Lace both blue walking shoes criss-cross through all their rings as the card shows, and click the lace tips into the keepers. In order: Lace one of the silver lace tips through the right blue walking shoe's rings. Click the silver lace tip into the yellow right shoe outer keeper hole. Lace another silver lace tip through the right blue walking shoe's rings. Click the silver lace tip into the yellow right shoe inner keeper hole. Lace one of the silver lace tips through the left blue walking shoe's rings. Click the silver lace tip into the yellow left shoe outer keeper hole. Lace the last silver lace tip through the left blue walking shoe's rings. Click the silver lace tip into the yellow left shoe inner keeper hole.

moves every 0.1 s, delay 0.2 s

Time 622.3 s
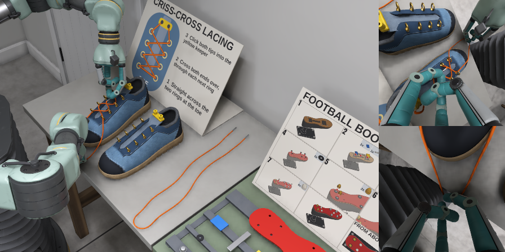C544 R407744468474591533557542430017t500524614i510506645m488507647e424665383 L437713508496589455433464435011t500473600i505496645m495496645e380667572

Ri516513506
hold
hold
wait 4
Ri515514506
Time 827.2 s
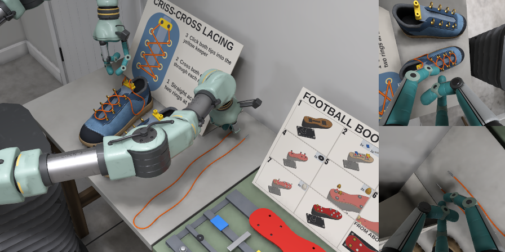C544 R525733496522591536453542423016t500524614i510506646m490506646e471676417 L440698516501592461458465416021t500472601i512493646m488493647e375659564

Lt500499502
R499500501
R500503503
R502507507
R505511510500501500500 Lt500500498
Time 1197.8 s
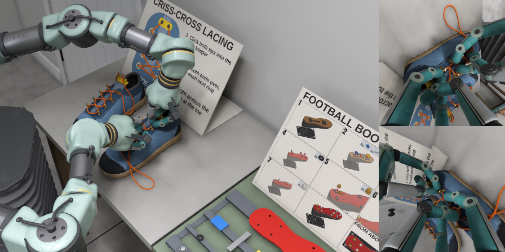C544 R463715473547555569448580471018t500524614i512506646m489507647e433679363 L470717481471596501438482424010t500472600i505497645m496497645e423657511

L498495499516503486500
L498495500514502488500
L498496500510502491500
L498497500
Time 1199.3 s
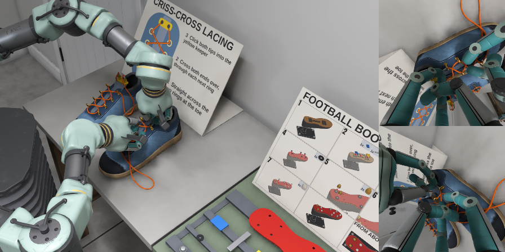C544 R461714471547556569448580471018t500524614i512506646m489507647e431677361 L471715482493596526434515427010t500472600i505497645m496497645e419648509

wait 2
R497497498 L499498499503501498500
R495496495 L500498498506503496500
R493495492 L502497496510506494500
R491495490 L504497496512508493500
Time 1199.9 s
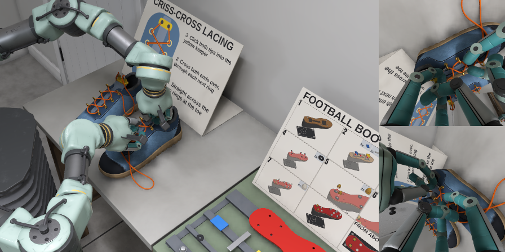C544 R461714471547556569448580471018t500524614i512506646m489507647e431677361 L471715482494596527434516427010t500472600i505497645m496497645e419648509

R492495492 L505497495512510495500
R494496495 L506497496510510498500
L507496496507509501500
L507494497505508502500
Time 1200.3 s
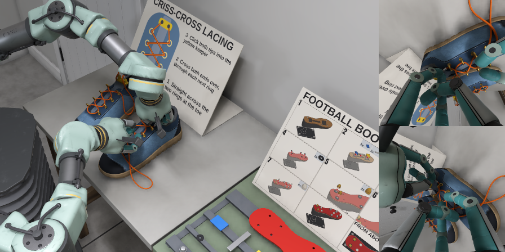C544 R458712468547555569448580471018t500524614i512506646m489507647e430676358 L473714480503592540429530437010t500472600i505497645m496497645e418646503

L503491497e502507489
L500487498501503501500e500503495
L499482502499502498500e499497505
L501478505498503496500
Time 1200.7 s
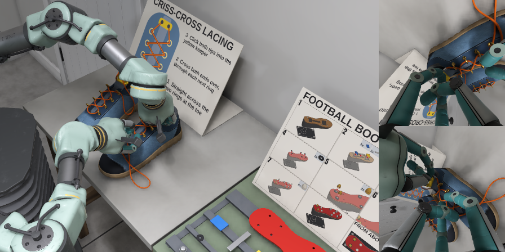C544 R458712468547556569448580471018t500524614i512506646m489507647e429676357 L475712479505589544423532445010t500472600i505497645m496497645e418647497

L503476508497504494500
L504476508497504494500
L505477509497503494500
R499499500 L505478508497503494500
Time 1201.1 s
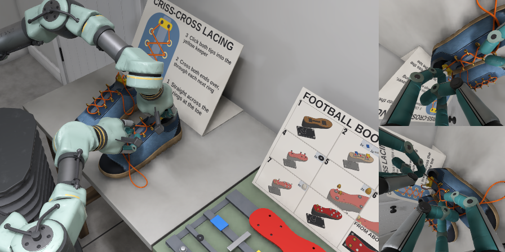C544 R458712468547556569448580471018t500524614i512506646m489507647e429676357 L476706480511590542423534447010t500472600i505497645m496497645e417644500

L504482507497503495500
L503485506498503496500
L501490505499502497500
hold
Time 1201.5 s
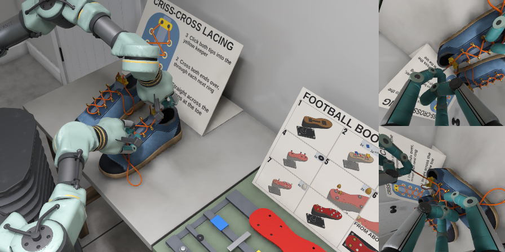C544 R458712467547555569448580471018t500524614i512506646m489507647e429676357 L478699482518591539423537448010t500472600i505497645m496497645e415639505

hold
hold
hold
hold
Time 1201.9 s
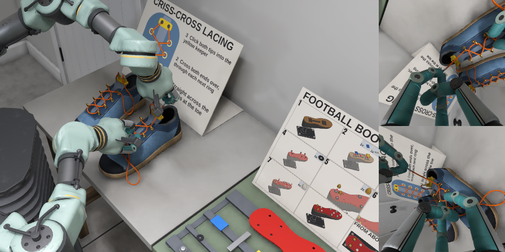C544 R458712467547556569448580471018t500524614i512506646m489507647e429676357 L479697483520590538423538449010t500472600i505497645m496497645e414638507

hold
R499496499 L500495502499501499500
R500493497 L501491504498501498500
R501488493 L504483507497503495500
R501484489 L505477509496504493500
R502480486 L507471511496505491500
R502478485 L508469512496505491500
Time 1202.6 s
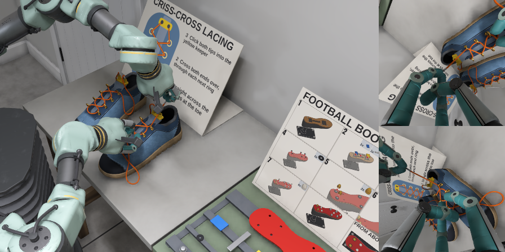C544 R459711466547556569448580471018t500524614i512506646m489507647e428675356 L480695484522591536423539449010t500472600i505497645m496497645e413637509

R503478485e489485487 L508468512496506491500
R503478485 L508469513496505491500
R503481487 L508471512496505493500
R501484490 L507473511497503494500
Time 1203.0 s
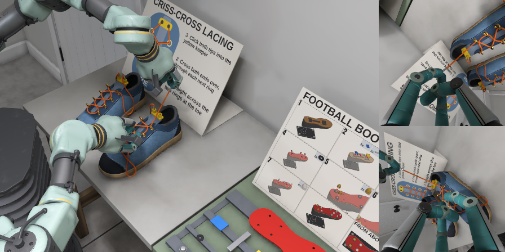C544 R460704461547555569448580471018t500524614i512506646m489507647e425671351 L483686487533589530425544452010t500472600i505497645m496497645e410632516

R500489494 L507477509
R500494497 L505480507
L504484506
R499498500 L502488504
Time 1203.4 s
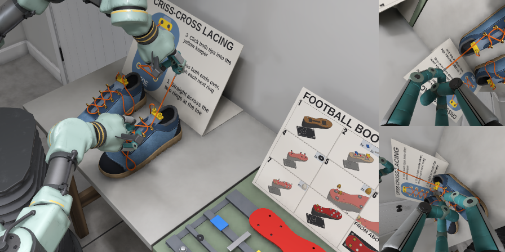C544 R461699457547555569448580471018t500524614i512506646m489507647e422668348 L486678490540588526426548453010t500472600i505497645m496497645e407630520

L501493503
L499496502
hold
hold
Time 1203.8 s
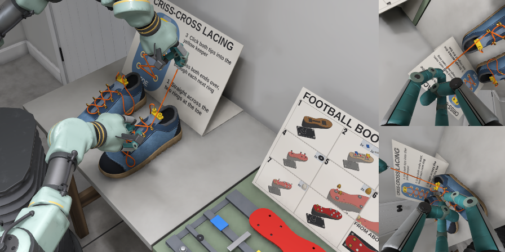C544 R461698457547555569448580471018t500524614i512506646m489507647e422667347 L488673491541588525426548453010t500472600i505497645m496497645e407629519

hold
hold
hold
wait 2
R498497503 L498496501
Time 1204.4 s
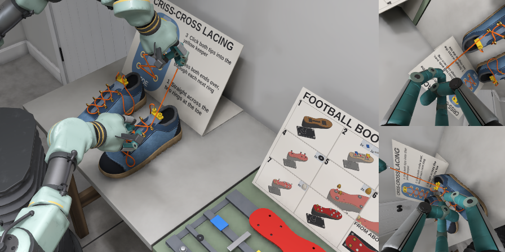C544 R461698457547555569448580471018t500524614i512506646m489507647e421667347 L488673492541588525426548453010t500472600i505497645m496497645e407629519

R497495506 L498492500501500499500
R496490511 L497484500502501497500
R495487515 L496479500503501496500
R494484518 L496474500503501495500
R494483520 L495472500503501495500
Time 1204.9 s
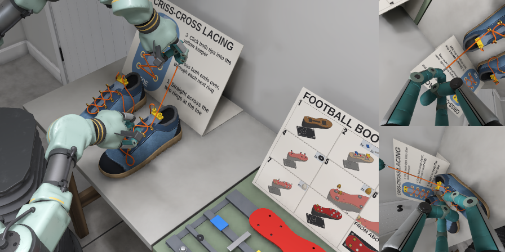C544 R460697458547556569448580471018t500524614i512506646m489507647e422667349 L488671491542587526426550454010t500472600i505497645m496497645e406628518

R494483520 L496471499503500495500
R494483518 L495471499503500495500
R495487514 L496472499503500495500
R496490510e503492510 L496473499503501495500
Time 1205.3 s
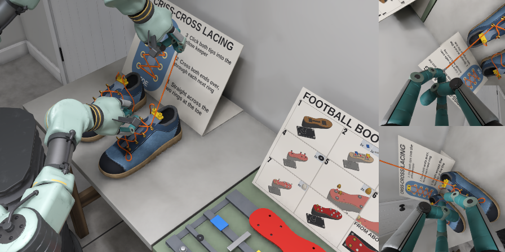C544 R459692465547556569448580471018t500524614i512506646m489507647e425663354 L487661491548583529429556457010t500472600i505497645m496497645e403624516

R497494506e501494505 L496478500503501496500
L497484500
hold
hold
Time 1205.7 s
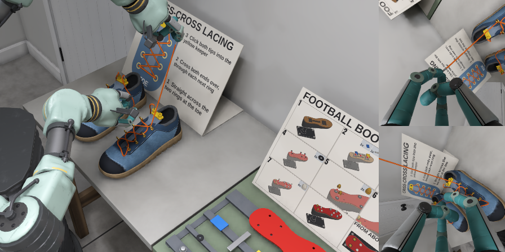C544 R458689468547556569448580471018t500524614i512506646m489507647e426660358 L486653491552579531432561459010t500472600i505497645m496497645e400620514

hold
L498499501500500499500
hold
L498498501
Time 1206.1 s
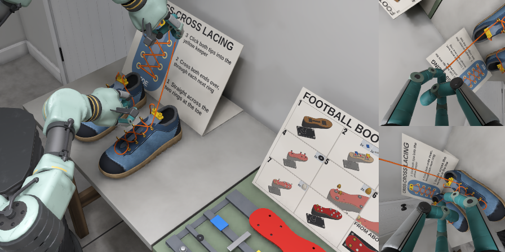C544 R458689468547556569448580471018t500524614i512506646m489507647e426659358 L486652491552579532432561460010t500472600i505497645m496497645e399620513

hold
hold
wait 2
L498497501
L498494501
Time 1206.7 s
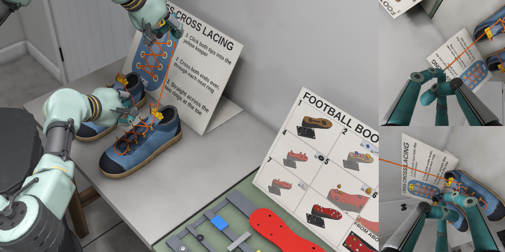C544 R458689468547556569448580471018t500524614i512506646m489507647e426659358 L486651491553579532432562460010t500472600i505497645m496497645e399620514

L498489501500500499500
L498485501501500499500
L498482501501500498500
L498481501501500498500
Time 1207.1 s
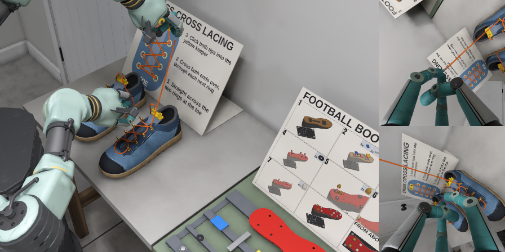C544 R458689468547556569448580471018t500524614i512506646m489507647e426659358 L486650491553578532433562460010t500472600i505497645m496497645e399619513

L498480501501500498500
L498482501501500498500
L498485501
L499489501
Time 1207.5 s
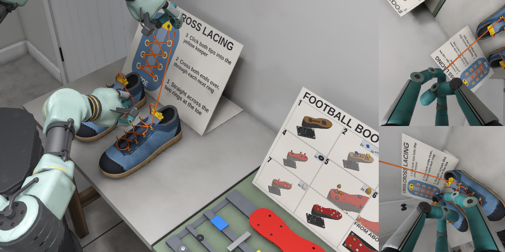C544 R458689468547555569448580471018t500524614i512506646m489507647e426659358 L486644491555577533434564460010t500472600i505497645m496497645e398618511

hold
hold
L498498501
hold
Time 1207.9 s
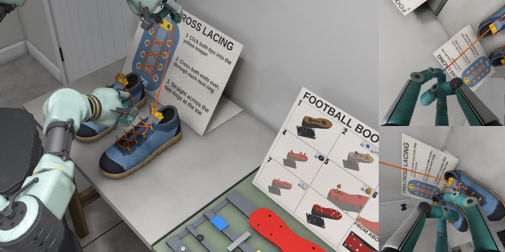C544 R458689468547555569448580471018t500524614i512506646m489507647e426659358 L486640491555576533434565461010t500472600i505497645m496497645e397617508

hold
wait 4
Rt500494510
Rt500479524
Rt500478523
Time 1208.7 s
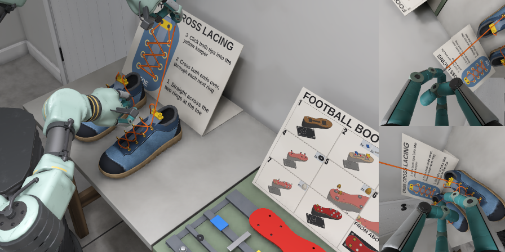C544 R458689468547556569448580471018t500524614i512506646m489507647e426659358 L486640491555576533434565461010t500472600i505497645m496497645e397617508

Rt500476518
Rt500479511
hold
Rt500494502
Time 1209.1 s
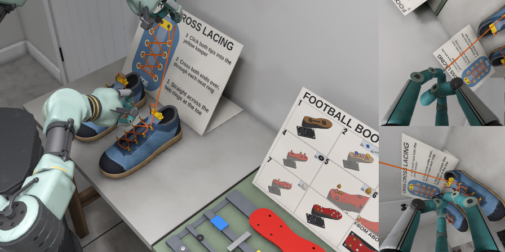C544 R458689468547556569448580471004t500502639i512506647m488507647e426659358 L486640491555576533434565461010t500472600i505497645m496497645e397617508

Rt500499500
Rt500499501
hold
hold
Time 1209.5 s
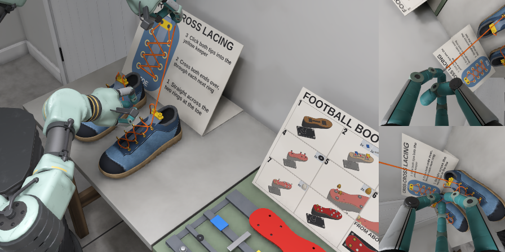C544 R458689468547556569448580471010t500488646i512507647m488507647e426659358 L486640491555576533434565461010t500472600i505497645m496497645e397617508

L500503498498499500500
L503509494495499500500
L507518488488497501500
L509526484481496502500
L510532483474494503500
L508535484470493504500
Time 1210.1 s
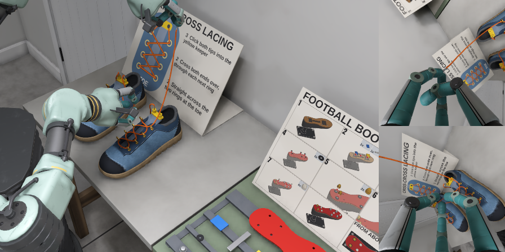C544 R458689468547555569448580471011t500487647i512507647m488507647e426659358 L487643489555578530435562457010t500472600i505497645m496497645e399619508

L505538486468492506500
L502540488468492508500
L500541490468492510500
L498542492469492511500
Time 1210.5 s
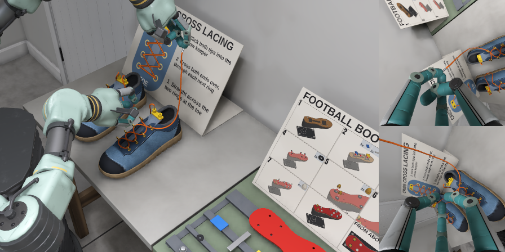C544 R458689468547556569448580471011t500487647i512507647m488507647e426659358 L490653483550586511436546438010t500472600i505497645m496497645e405625514

L496543494469491512500
R499499501500499499500 L494543496470491514500
R501498500500497498500 L492542499471491516500
R505498498500493497500 L491541501471492517500
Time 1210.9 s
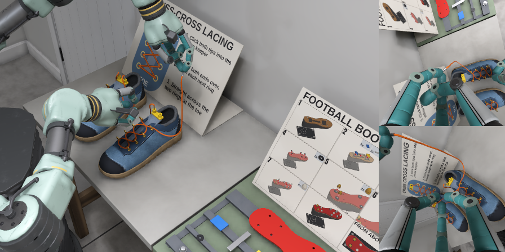C544 R458689468547556569448580471011t500487647i512507647m488507647e426659358 L490669478539590480441508420010t500472600i505497645m496497645e410636527

R512498494500487494500 L489539504472492518500
R519499491501480490500 L488537505473492519500t500500502i495503496m503502496
R524501488502477487500 L487531507476493520500t500501500i492504495m505503495
R525503488503476486500 L487527508479495519500i490505493m506504494
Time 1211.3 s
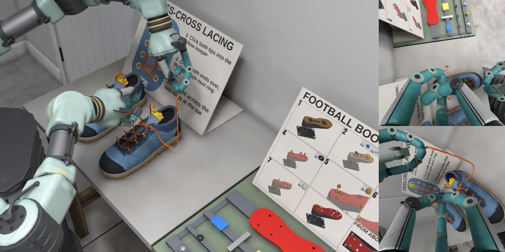C544 R459689468544554572452582467011t500487647i512507647m488507647e425661356 L487683477525585454451470418010t500472600i505497645m496497645e414651539

R525504489503478486500 L486522510481496518500i488504492m510503493
R524506493503480487500 L485520512482496517500i486503492m513502493
R520508500503484489500 L484516513485497515500t500499500i484501491m516500492
R515509508503489492500 L484512513490498511500
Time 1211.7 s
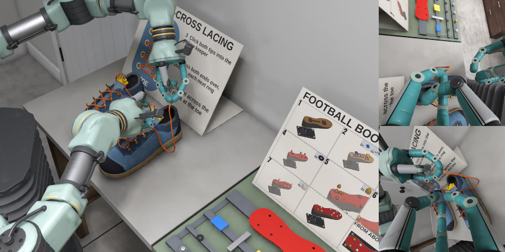C544 R466690464532548581471587460011t500487647i512507647m488507647e424668350 L484692479512576437465444425009t500473600i505500643m494500643e415664548

R509509514 L486507510
R505508517501497498500 L490504507498500503500
R503506517500499499500 L493502504
R502505514
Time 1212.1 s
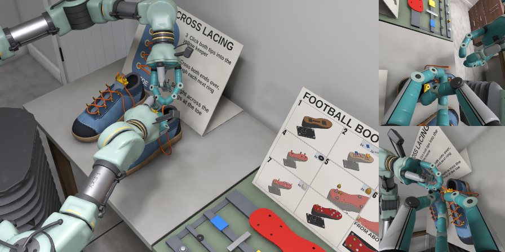C544 R473693465523542588489591459011t500487647i512507647m488507647e426677352 L479698483503567426479428434010t500472600i504500643m494500643e413672555

R501504509
hold
hold
hold
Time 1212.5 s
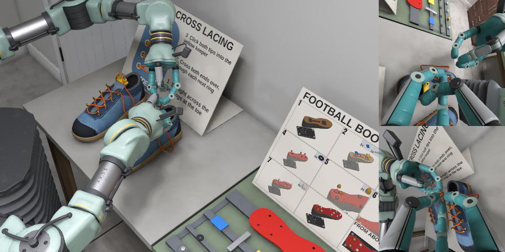C544 R475695470522542588490591459011t500487647i512507647m488507647e429678356 L477698484502566425479427435010t500472600i504500643m494499643e412672556

hold
hold
hold
L499498499
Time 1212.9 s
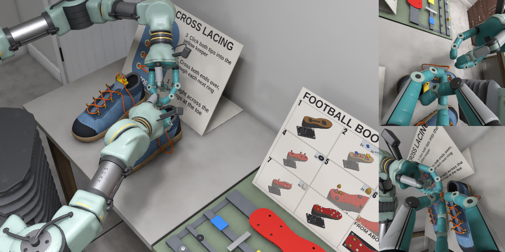C544 R475695471522542588490591459011t500487647i512507647m488507647e429678357 L477698484502566425479427435010t500472600i504500643m494499643e412672556

hold
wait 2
R499499503498499500500
R500499507496498501500
R500500511494497501500
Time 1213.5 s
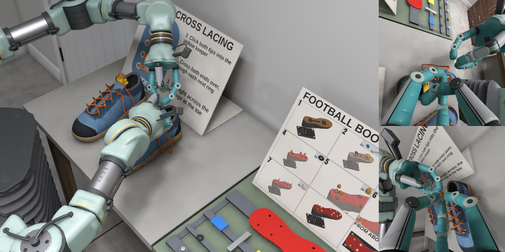C544 R475695471522542588490591459011t500487647i512507647m488507647e429678357 L477698484502566425479427435010t500472600i504500643m494499643e412672556

R501501514494497502500
R501502513495498501500
R501502511
R500502508
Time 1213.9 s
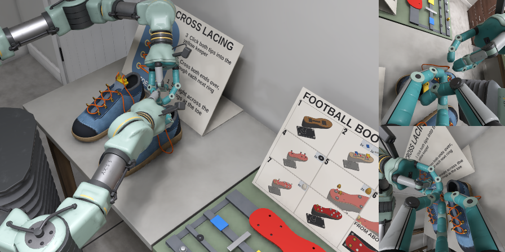C544 R475696473519547586490588454011t500487647i512507647m488507647e431676361 L477698484502566425479427435010t500472600i504500643m494499643e412672556

R500502507
R500502506
R500502505
R499501503500500500500
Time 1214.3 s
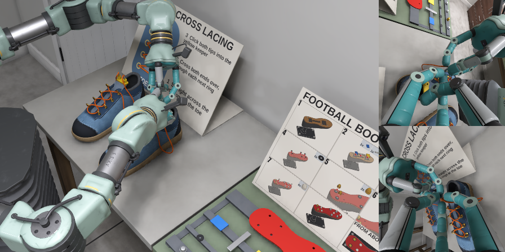C544 R476697477518549585490587452011t500487647i512507647m488507647e432675364 L477698484502566425479427435010t500472600i504500643m494499643e412672556

hold
hold
hold
R499498499
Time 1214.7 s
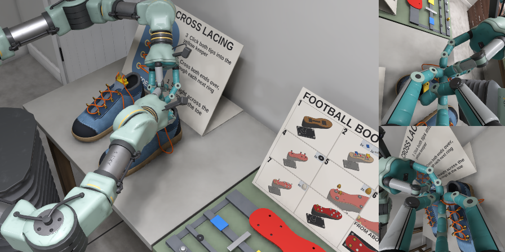C544 R476698478518549585490587452011t500487647i512507647m488507647e433675365 L477698484502566425479427435010t500472600i504500643m494499643e412672556

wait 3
R499499500
hold
Rt500505500i492496498m508495498
hold
Rm506496498
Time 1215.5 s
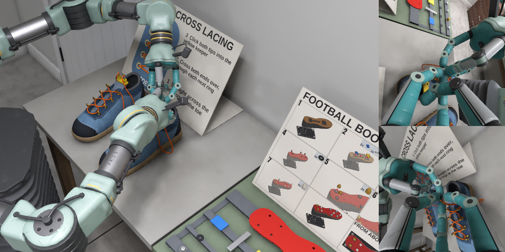C544 R476698478518549585490587452011t500487647i512506646m489507647e433675365 L477698484502566425479427435010t500472600i504500643m494499643e412672556

Ri494497497m505497497
Ri491495495m508496495
Ri488494493m511495493
Ri485493491m513494491
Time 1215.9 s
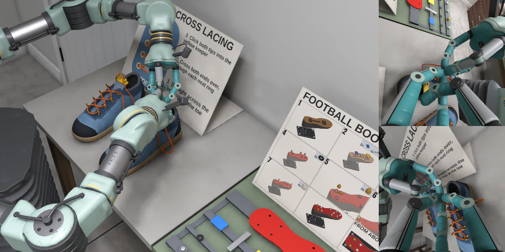C544 R476698478518549585490587452002t500490648i507504646m493504646e433675365 L477698484502566425479427435010t500472600i504499644m494499643e412672556

Ri484493490m515494490
Rt500503499i483494489m517495489 Lt500500502i496499499m506499499
Lt500501500i495498498m509498498
Li493497497m512498497
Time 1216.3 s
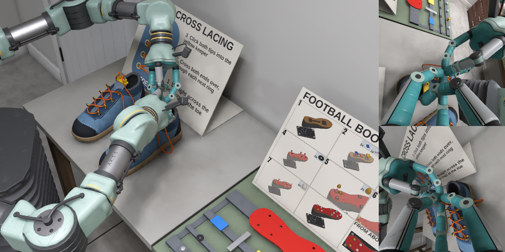C544 R476698478518549585490587452001t500489648i506502645m493502645e433675365 L477698484502566425479427435010t500472600i504499643m494499643e412672556

Li490498495m515498495
Li487498493m516498492
Rt500504498i497500499m502499499 Li484499491m516499491
Rt500507496i497500499m500498500
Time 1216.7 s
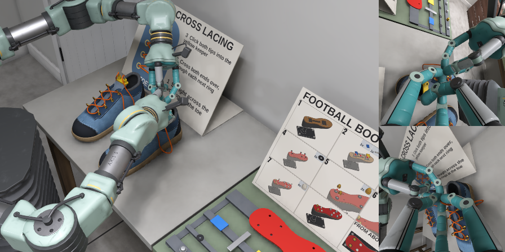C544 R476698478518549585490587452000t500489648i505502645m495503644e433676365 L477698484502566425479427435009t500473600i506498645m497498645e412672556

Rt500510494i497500499m500498500
Rt500512493i496498498m500495500
Rt500513492i495496496m501492498
Rt500514492i493494494m501489497
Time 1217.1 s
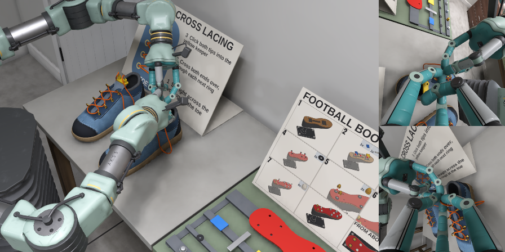C544 R476698478518549585490587452000t500490647i506504645m496506645e433675365 L477698484502566425479427435010t500473600i506497645m497497645e412672556

Rt500514492i492492493m502486495 Li495502497m501502497
Rt500515493i491491493m503484494 Lt500500499i491503495m502503496
Li488504493
Li497500498m498499499
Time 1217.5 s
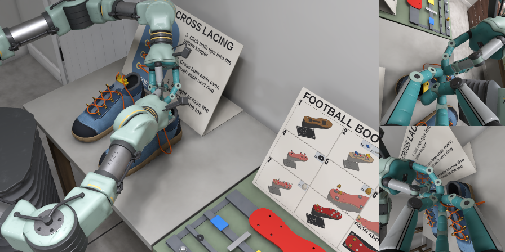C544 R476698478518549585490587452000t500491646i505504645m495504645e433675365 L477698484502566425479427435010t500473600i506498644m496498644e412672556

Lt500499501i506495500m493495500
Li507494500m494493500
Lt500499502i507494500m492491502
Lt500500502i506497503m497497503
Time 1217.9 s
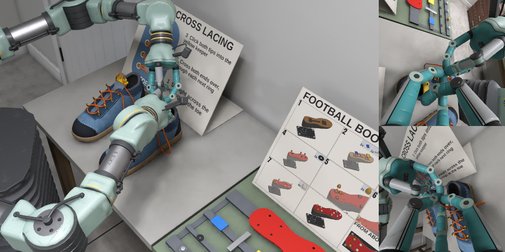C544 R476698478518549585490587452000t500490648i504503644m493502645e433675365 L477698484502566425479427435014t500472600i506497643m491497643e412672556

Li503499503m500500503
Lt500500501i501500503m502502502
Lt500500498i499501501
hold
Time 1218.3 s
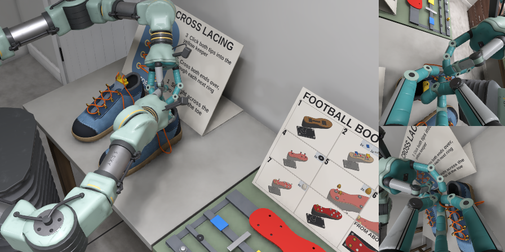C544 R476698478518549585490587452000t500490648i504502644m493502645e433675365 L477698484502566425479427435024t500472602i513493645m486492646e412672556

hold
L499499503
L499500507
L500499513500500499500t500500501
L499497518500500497500
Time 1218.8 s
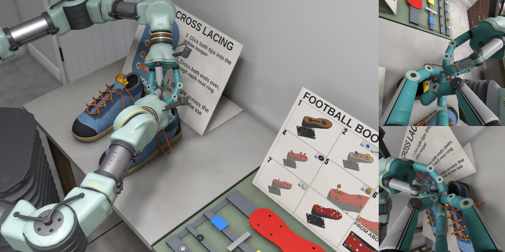C544 R476698478518549585490587452000t500490648i504502644m493502645e433675365 L477698484502566425479427435021t500472600i512494646m488493647e412672556

R499497501498500501500 L497493519500501493500t500500502
R499496502495500502500 L494488517500503488500
R498495505489500504500 L492486513501504483500
R497496507485500506500 L491486510501505480500
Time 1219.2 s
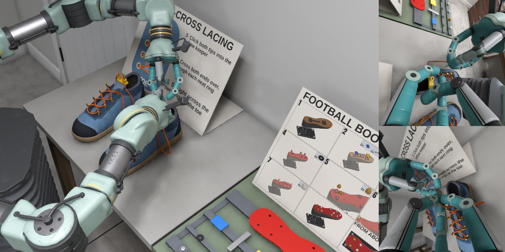C544 R476698478518550585490587451000t500490648i504502644m493502645e433675366 L478698489504566425477428435021t500472601i512494646m488493647e411672559

R497498509481501508500 L490488508502505478500t500500498
R497500510479501508500 L489490507502505478500
R498502510478502508500 L488492507503505477500
R498504511478502508500 L488493507504505477500
